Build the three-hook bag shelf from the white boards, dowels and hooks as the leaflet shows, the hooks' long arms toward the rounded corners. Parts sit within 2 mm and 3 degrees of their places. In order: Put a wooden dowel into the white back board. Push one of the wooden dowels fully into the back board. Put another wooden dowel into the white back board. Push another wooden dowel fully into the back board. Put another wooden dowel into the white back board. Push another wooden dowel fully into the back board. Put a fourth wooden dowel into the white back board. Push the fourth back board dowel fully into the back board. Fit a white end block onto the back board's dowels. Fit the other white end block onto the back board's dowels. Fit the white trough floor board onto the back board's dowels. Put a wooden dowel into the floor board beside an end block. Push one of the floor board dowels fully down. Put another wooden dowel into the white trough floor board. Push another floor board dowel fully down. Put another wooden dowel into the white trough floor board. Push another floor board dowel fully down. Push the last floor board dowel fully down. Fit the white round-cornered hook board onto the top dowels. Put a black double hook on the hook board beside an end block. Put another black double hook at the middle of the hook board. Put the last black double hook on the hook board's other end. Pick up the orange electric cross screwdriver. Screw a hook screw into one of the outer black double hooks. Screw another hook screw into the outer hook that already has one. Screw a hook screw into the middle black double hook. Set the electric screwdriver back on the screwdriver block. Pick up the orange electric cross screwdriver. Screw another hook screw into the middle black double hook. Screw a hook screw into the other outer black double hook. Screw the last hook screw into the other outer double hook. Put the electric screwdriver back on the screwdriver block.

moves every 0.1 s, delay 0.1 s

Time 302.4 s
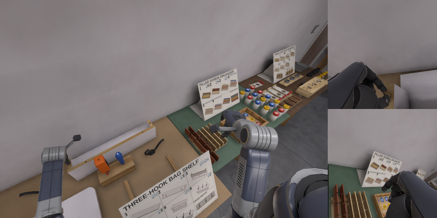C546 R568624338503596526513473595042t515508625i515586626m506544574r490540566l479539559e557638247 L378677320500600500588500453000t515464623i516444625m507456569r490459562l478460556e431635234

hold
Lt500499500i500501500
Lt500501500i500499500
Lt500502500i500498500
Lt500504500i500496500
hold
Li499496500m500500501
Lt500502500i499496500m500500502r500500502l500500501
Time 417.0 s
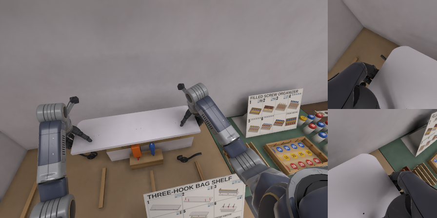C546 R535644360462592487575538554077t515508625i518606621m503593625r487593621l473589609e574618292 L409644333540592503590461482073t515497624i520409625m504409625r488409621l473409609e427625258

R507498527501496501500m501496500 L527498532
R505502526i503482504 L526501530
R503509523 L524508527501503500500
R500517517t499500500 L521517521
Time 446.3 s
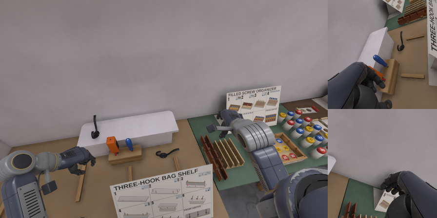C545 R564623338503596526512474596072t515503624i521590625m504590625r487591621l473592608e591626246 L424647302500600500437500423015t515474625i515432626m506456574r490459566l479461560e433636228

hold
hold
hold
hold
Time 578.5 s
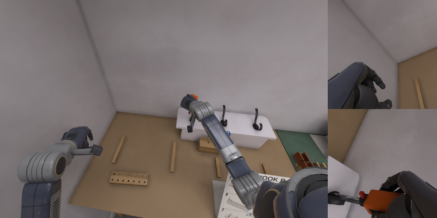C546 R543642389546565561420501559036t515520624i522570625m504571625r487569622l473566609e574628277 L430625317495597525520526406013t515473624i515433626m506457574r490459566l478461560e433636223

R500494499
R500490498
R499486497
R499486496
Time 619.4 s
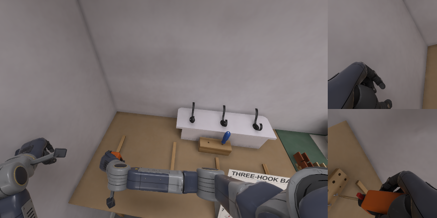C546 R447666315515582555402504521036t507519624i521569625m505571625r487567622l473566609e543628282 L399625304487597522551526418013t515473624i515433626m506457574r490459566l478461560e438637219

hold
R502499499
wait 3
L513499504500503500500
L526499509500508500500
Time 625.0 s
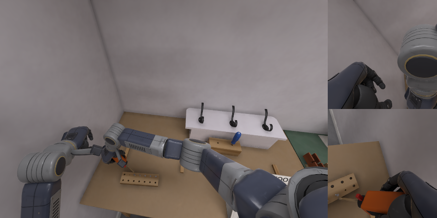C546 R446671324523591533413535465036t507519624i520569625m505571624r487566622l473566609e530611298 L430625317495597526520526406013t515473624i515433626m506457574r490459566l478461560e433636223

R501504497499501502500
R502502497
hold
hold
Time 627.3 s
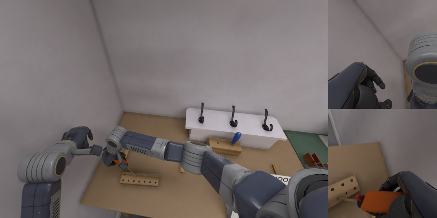C546 R446675322521592532412533466035t506519624i522569624m505571624r487565621l473567609e531613297 L430625317495597526520526406013t515473624i515433626m506457574r490459566l478461560e433636223

R502499500t510539487m499485494r500498500l500499500
R501497500
R499494500
R497491501501500501500r501500500
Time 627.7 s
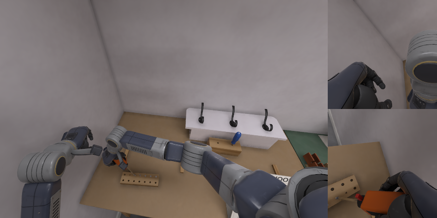C546 R446675323522592532412533466035t507519624i522569625m505571624r487564621l473566609e531613297 L430625317495597526520526406013t515473624i515433626m506457574r490459566l478461560e433636223

R496487501
R496487501
R498491500
hold
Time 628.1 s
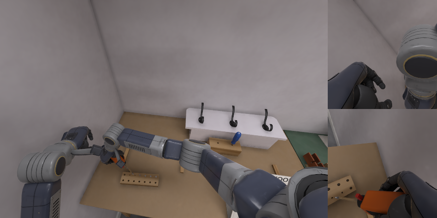C546 R444670323521592533412532466036t508519624i522569625m504571624r488565622l473566609e530611298 L430625317495597526520526406013t515473624i515433626m506457574r490459566l478461560e433636223

hold
hold
R509492504501502501500
R518485510501503501500
R527477516502505502500
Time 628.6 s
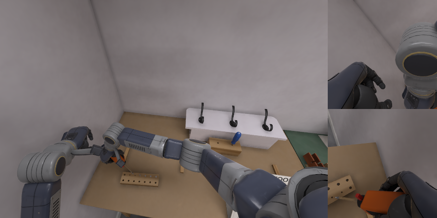C546 R446669324521592533411532467036t508519624i522569625m504571624r488565622l473566609e531612298 L430625317495597526520526406013t515473624i515433626m506457574r490459566l478461560e433636223

R534472520503507503500
R539469522504508503500e533503505
R539468523504508503500e531500505
R539468524504508502500e528499504
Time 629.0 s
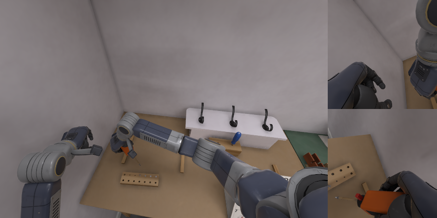C546 R459658333520591535407529477036t508519624i522569625m504571624r488565622l473566609e544614300 L430625317495597526520526406013t515473624i515433626m506457574r490459566l478461560e433636223

R539468523504508502500e526499502
R538468523504508503500e525498502
R538468524504508503500t507539487r499499500l500501500
R539467524503508502500
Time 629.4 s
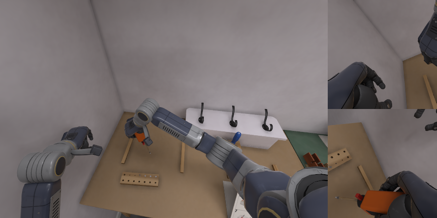C546 R475645344520590538404526490036t508519624i522569625m504571624r488565622l473566609e557614301 L430625317495597526520526406013t515473624i515433626m506457574r490459566l478461560e433636223

R538467523503508502500
R535471521504508502500i499478492r500501500l500499500
R530475517503507502500
R521481512502504502500m500486495r501498499
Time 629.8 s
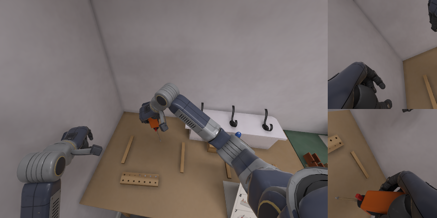C546 R491631355522589540403522503035t507519624i522569625m504571624r487565622l473567609e565612301 L430625317495597526520526406013t515473624i515433626m506457574r490459566l478461560e432636223

R512488507501502501500
R506494502501502500500
hold
hold
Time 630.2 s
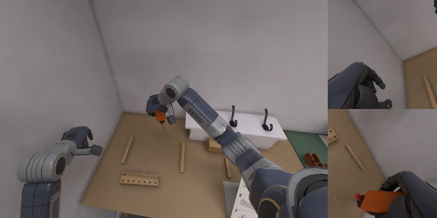C546 R498626359522589541402520508035t507519624i522569625m505571624r488564621l473566609e568611302 L430625317495597526520526406013t515473624i515433626m506457574r490459566l478461560e432636223

hold
hold
hold
R499499498
hold
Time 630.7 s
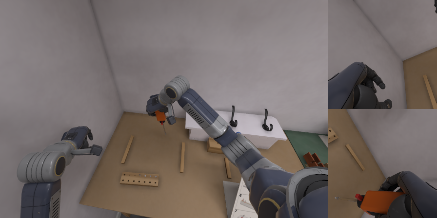C546 R498626359522589541402520509035t507519624i522569625m505571624r488564621l473566609e568611302 L430625317495597526520526406013t515473624i515433626m506457574r490459566l478461560e432636223

hold
hold
B499496500
B496485499
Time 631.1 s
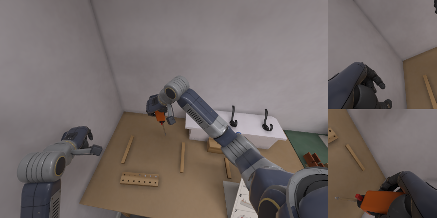C546 R498626359522589541402520509035t507519624i522569625m505571624r488564621l473566609e568611302 L430625317495597526520526406013t515473624i515433626m506457574r490459566l478461560e433636223

B493472499
B492466498
B493472498
B496487499
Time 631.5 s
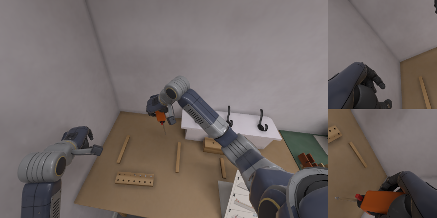C546 R499626359522588541403521509035t507519624i522569625m505571624r488564621l473566609e571611301 L431625317495597526520526406013t515473624i515433626m506457574r490459566l478461560e435636223

hold
hold
hold
Rt509539487m500485494l500501500
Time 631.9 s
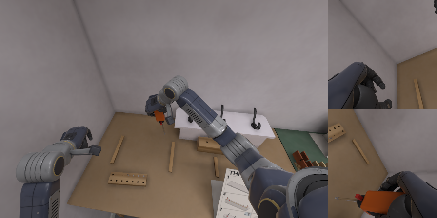C546 R496626359522589541402520509035t507519624i522569625m505571624r488564621l473566609e565611302 L428625317494597526520526406013t515473624i515433626m506457574r490459566l478461560e430636222

hold
R511498498500500501500
hold
hold
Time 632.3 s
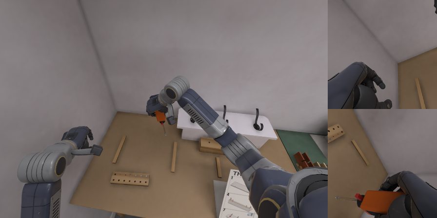C546 R498626359522589541402520509035t508519624i522569625m505571624r488564621l473566609e568611301 L431625317495597526520526406013t515473624i515433626m506457574r490459566l478461560e433636223

hold
R496487499
R502475500 L499500498
R518474508502503501500
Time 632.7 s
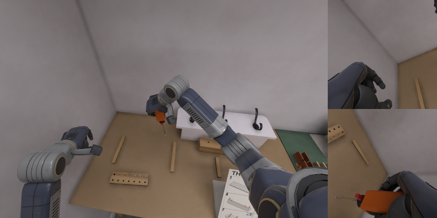C546 R498624359522589541402520508035t508519624i522569625m505570624r488564621l473566609e568610302 L430625317495597525520526406013t515473624i515433626m506457574r490459566l478461560e433636223

R533481517503506503500
R541489524504508504500
R542495526504509503500
R542498526504510503500
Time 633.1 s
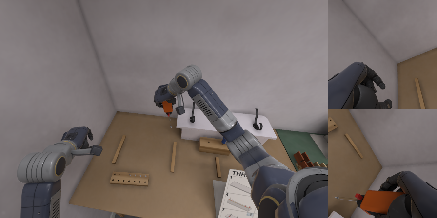C546 R509616366522588543403516516035t508519624i522569625m505570624r488564621l473566609e572608303 L430625317495597526520526406013t515473624i515433626m506457574r490459566l478461560e433636223

R541498526505509503500
R541498525505509503500e515501492
R541499524505509503500e514499494
R542499525505509503500
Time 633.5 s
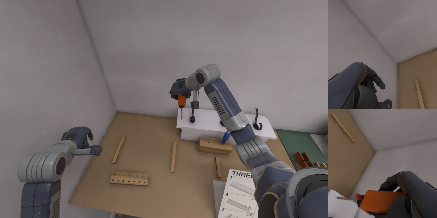C546 R527616379524586545405510531035t508519624i522569625m505570624r488564621l473566609e579609299 L430625317495597525520526406013t515473624i515433626m506457574r490459566l478461560e433636222

R541501525504509503500t507539487r500500501l500499500
R538510524504509503500
R533520521504508502500
R521531512503505501500r500503500
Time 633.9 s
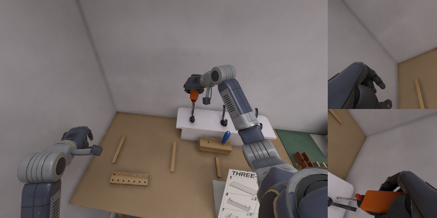C546 R545618391526585547410503544035t508519624i522569625m505571624r488565622l473566609e583610296 L430625317495597526520526406013t515473624i515433626m506457574r490459566l478461560e432636223

R508536503t509539487r500501499l500501500
R501531498
R499521498r500494498
R498510498
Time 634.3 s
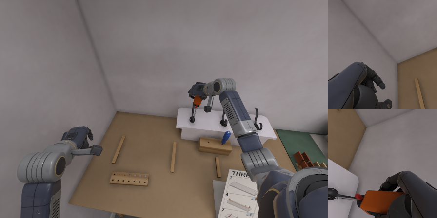C546 R551633394527584547412501548036t508519624i522569625m505570624r488566621l473566609e582615291 L430625317495597525520526406013t515473624i515433626m506457574r490459566l478461560e432636222

Rt507539487r500497499l500499500
Rr500501501
hold
hold
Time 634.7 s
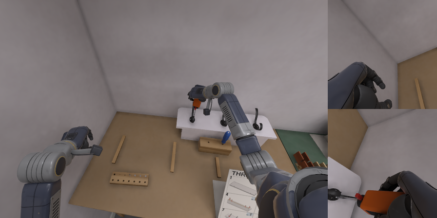C546 R551636395527584548412501548036t508519624i522569625m505570624r488563621l473566609e581616290 L430625317495597526520526406013t515473624i515433626m506457574r490459566l478461560e432636223

hold
R500498498
hold
R500497498
hold
R500498498
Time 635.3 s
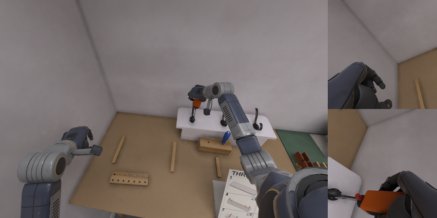C546 R551636394527584548412501548035t508519624i522569625m505570624r488564622l473566609e581616290 L430625317495597525520526406013t515473624i515433626m506457574r490459566l478461560e432636223

hold
R500500497m499486495l500501500
R502502497499500501500
R503504497
R502504497
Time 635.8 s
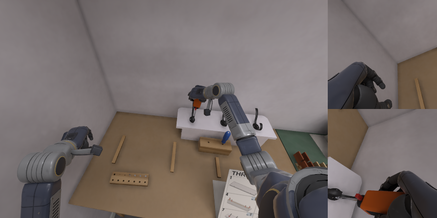C546 R551637394527584547412501548036t508519624i522569625m505570624r488564622l473566609e581617290 L430625317495597526520526406013t515473624i515433626m506457574r490459566l478461560e432636223

R500503497r500501500l500499500
hold
hold
Rr500498499l499500500
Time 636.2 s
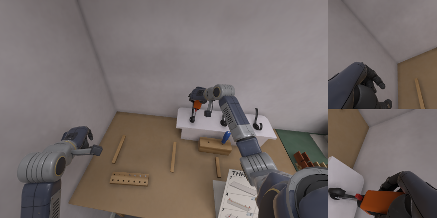C546 R552639394526584547412501548036t508519624i522569625m505570624r488565622l473566609e581618289 L430625317495597526520526406013t515473624i515433626m506457574r490459566l478461560e432636223

hold
R499498499
R500499500
R500500500
R499500500
R499500499
